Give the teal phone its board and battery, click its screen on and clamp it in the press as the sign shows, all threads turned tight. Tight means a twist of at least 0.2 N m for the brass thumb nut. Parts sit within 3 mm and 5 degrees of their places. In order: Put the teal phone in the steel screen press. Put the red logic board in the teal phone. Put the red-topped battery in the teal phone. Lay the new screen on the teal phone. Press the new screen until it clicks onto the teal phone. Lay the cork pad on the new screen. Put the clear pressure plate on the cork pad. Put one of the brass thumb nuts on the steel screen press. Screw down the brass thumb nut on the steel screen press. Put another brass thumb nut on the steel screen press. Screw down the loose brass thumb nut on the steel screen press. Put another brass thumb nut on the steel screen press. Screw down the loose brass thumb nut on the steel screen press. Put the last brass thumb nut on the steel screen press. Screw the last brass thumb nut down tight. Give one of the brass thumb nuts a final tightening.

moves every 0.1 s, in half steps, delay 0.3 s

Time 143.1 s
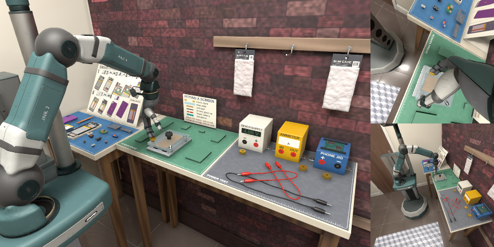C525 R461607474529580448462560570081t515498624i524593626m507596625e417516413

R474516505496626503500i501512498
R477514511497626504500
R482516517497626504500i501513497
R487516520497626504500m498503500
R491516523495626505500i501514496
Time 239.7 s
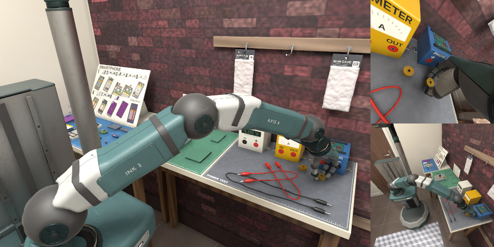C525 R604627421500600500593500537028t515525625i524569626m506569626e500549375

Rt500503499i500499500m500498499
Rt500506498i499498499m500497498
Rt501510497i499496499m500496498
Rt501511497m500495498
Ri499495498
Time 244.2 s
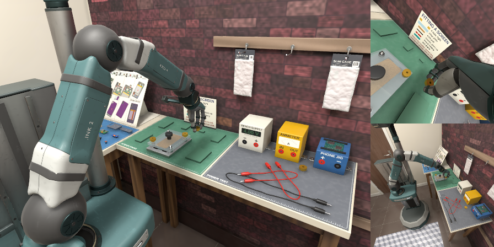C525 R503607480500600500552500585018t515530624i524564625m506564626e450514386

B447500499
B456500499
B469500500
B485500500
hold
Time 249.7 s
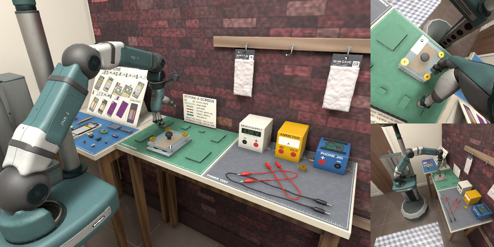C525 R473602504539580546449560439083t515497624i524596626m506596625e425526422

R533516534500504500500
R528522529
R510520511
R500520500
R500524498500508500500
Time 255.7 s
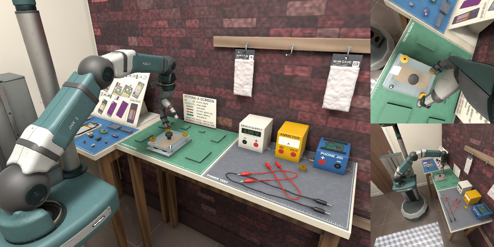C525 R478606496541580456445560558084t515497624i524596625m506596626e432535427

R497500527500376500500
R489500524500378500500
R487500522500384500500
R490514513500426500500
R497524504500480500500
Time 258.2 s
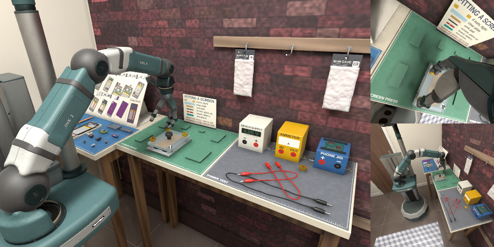C525 R464607498450581470569558543082t515497624i524593626m507596625e430530423

R509516525497626504500
R513516522496628503500i501514497
R518516518498628502500i501514497m500503501
R522516513498626502500
R525516507498626502500i500515497m499503501
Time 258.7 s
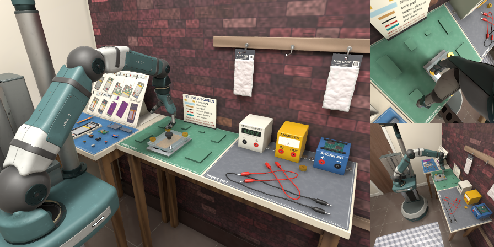C525 R464607507450580533568560458083t515497624i524594625m507596625e428529423

R525514503498620502500
R516504500498578500500i500515496
R504492499500524500500i500516495
R490490499500458500500
R480494499502408500500m500498499
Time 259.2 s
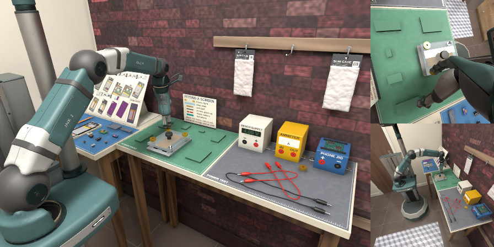C525 R473607511510580559486560421083t515497624i524595626m507596626e428532426

R475498495502384500500i500494502
R474500489500378500500i500488504
R478500483500376500500i500488503m500499500
R482500482500384500500
R488500487500426500500
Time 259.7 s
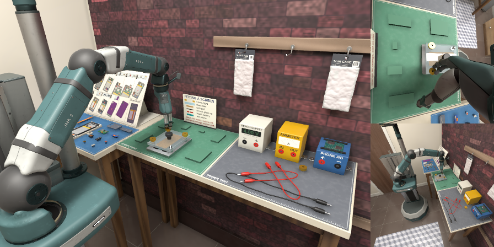C525 R469606511481580557526560424090t515497624i524608622m506597625e428530424

R495500495500470500500
hold
hold
R496500488500452500500
R495500478500402500500
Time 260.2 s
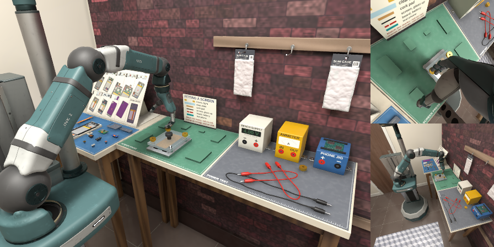C525 R464606507446580527571560464084t515497624i524596625m506596625e428529423

R498500472500378500500
R503500473500376500500
R511500474500376500500
R515500476500376500500
R519500479500376500500
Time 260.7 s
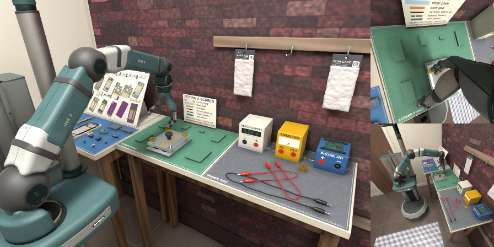C525 R463606502440580494580560507084t515497624i524596625m506596625e429529423

R522500485500376500500
R527500490500376500500
R528500496500376500500
R527500504500376500500
R525500509500376500500
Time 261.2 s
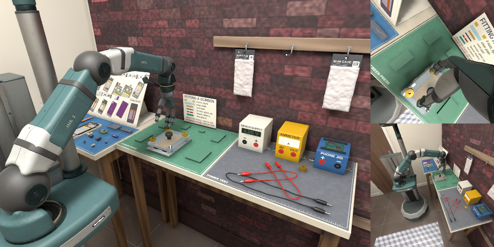C525 R468606494479580444528560575084t515497624i524596625m506596625e431532425

R522500513500376500500
R518500518500376500500
R513500524500376500500
R510500527500376500500
R504500528500376500500
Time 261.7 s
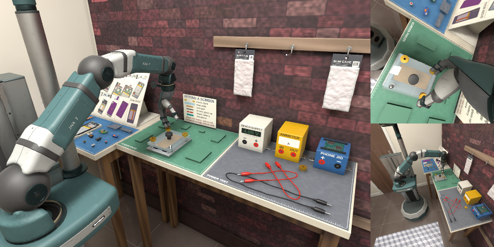C525 R478606496541580456445560558084t515497624i524596625m506596625e432535427

R497498527500376500500
R489498526500376500500
R487502522500384500500
R490514513500426500500
R496524503500478500500
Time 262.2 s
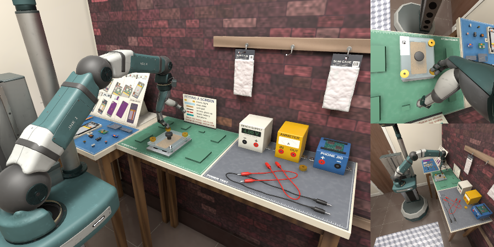C525 R480606505557580518424560476084t515497624i524596625m506596625e430535428

R505520491500544500500
R514516484500596500500i500502500
R515514480500622500500i500505500
R513514476502626500500i500506500m501503501
R506514473502626498500i501507500
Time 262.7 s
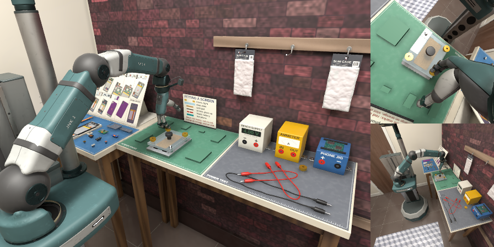C525 R478608508545580540441560446081t515497624i524592625m506594625e429534428

R500514472502626500500i501508499
R494514473500626500500i501509498m501503500
R491516475500626500500m501503500
R485516478500626500500i502510498m501503500
R480516483498628500500
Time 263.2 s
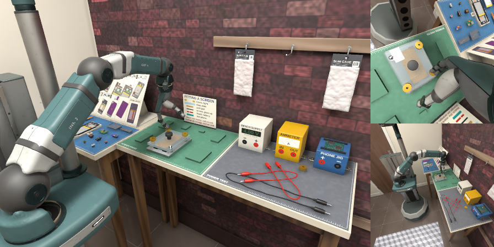C525 R479607499554580473429560536081t515497624i523592626m506595625e431536428

R476516489498628502500i501510498
R475516493498626502500i501510498
R474516499498626502500i501511498
R474516505496626503500i501511498m500502501
R478516513497626504500i501512498
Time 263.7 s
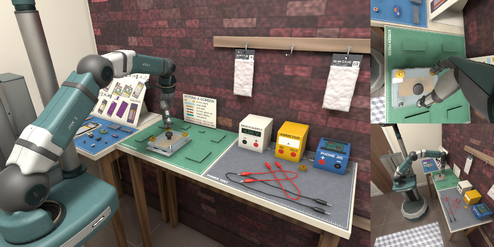C525 R471608494500581441502559581082t515497624i524593626m507596625e431533425

R480516517497628504500
R485516520497628504500
R491516523495626505500i501513497
R497516527495626505500
R501516526497628504500i501513497
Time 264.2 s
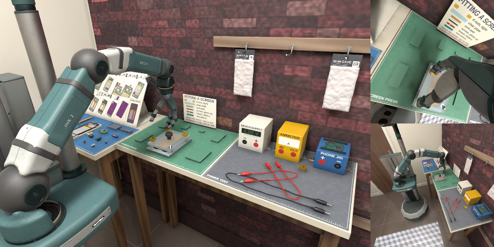C525 R464608498450581471569558543082t515497624i524594626m507596625e430530423

R507516523496628503500
R513518522496626503500i501514496
R518518518496626503500m499502501
R522518513498626502500
R525518509498628500500
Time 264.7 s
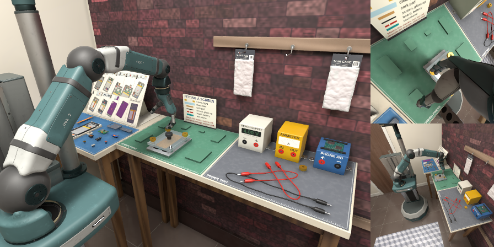C525 R465607508454580539562560450083t515497624i524594626m507596625e428529423

R525518503498620500500i501514496
R516516500500578500500i501515496m499503500
R506516501
R500516502500508500500m499504500
Ri501515497
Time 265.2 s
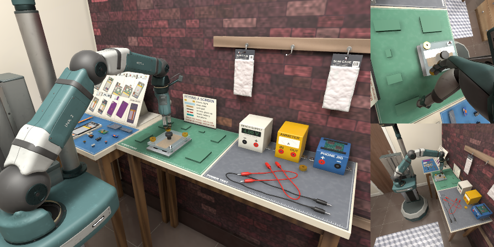C525 R473608511510580559487560421082t515497624i524594625m507595626e428532426

Rm498504500
R500514500i501515497
R500504500
R498492500502494500500i500516496
R488490500502452500500m500502500
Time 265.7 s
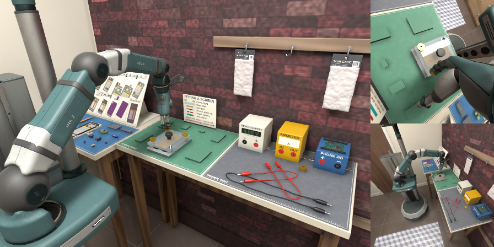C525 R474607511513580558482560422083t515497624i524595626m506596626e429533427

R477494497502406500500i500509497m501498500
R475498495502382500500i500497501
R475500491500378500500i500488503m501497500
R478500485500378500500i500488503
R481500478500376500500i500492502
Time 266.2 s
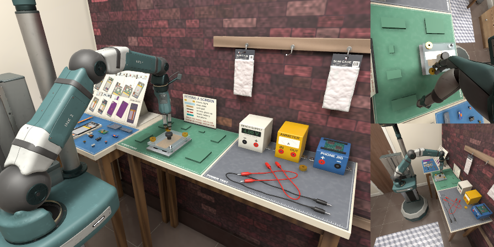C525 R470606511487580559517560422092t515497624i524610622m506598626e428531425

R486500474500376500500i500496501
R490500473500376500500
R497500474500376500500
R503500473500376500500
R511500474500376500500
